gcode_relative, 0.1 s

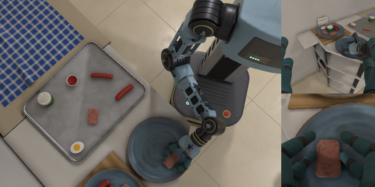R 504 -195 39, 70 -45 -55, -54 -84 0, 34, tips 19 -25 131, 19 25 131, -19 26 131, -19 -26 131. L 445 154 338, 47 -85 -25, -88 -47 -5, 112, tips 19 66 131, 19 -66 131, -19 -66 131, -19 66 131. Base. Camera 514 -318 1104, -22 -6 -97, -27 96 0

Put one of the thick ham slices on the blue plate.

T1 G91 G1 X0.0 Y0.0 Z0.0 A0.0 B0.0 C0.0 S33.9
